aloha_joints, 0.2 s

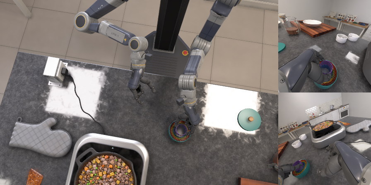R joints 48 59 -89 116 10 -68 126, 545 -74 152, 49 64 -58, 79 -61 0, 42, tips 15 8 125, 15 86 126, 7 43 74, -10 40 66, -21 39 60. L joints -20 32 4 83 -30 -68 88, 658 111 74, 58 -35 -74, -52 -86 0, 31, tips 15 -15 124, 15 -77 125, 6 -45 63, -10 -43 56, -22 -42 51. Torso joints 628. Base. Camera 818 -71 1243, -25 -4 -97, -16 99 0
[-0.344, 0.560, 0.071, 1.446, -0.528, -1.191, 1.537, 0.32, 0.015, -0.015, 0.124, 0.015, -0.077, 0.125, 0.006, -0.045, 0.063, -0.010, -0.043, 0.056, -0.022, -0.042, 0.051, 0.834, 1.024, -1.561, 2.027, 0.170, -1.180, 2.202, 0.44, 0.015, 0.008, 0.125, 0.015, 0.086, 0.126, 0.007, 0.043, 0.074, -0.010, 0.040, 0.066, -0.021, 0.039, 0.060, 0.628, 0.000, 0.000, 0.000]

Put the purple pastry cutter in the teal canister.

[-0.344, 0.561, 0.071, 1.438, -0.530, -1.185, 1.541, 0.16, 0.015, -0.029, 0.122, 0.016, -0.064, 0.124, 0.006, -0.045, 0.063, -0.010, -0.043, 0.056, -0.021, -0.041, 0.051, 0.834, 1.024, -1.561, 2.027, 0.170, -1.180, 2.201, 0.43, 0.015, 0.008, 0.125, 0.015, 0.086, 0.126, 0.007, 0.043, 0.074, -0.010, 0.041, 0.065, -0.021, 0.039, 0.059, 0.628, 0.000, 0.000, 0.000]
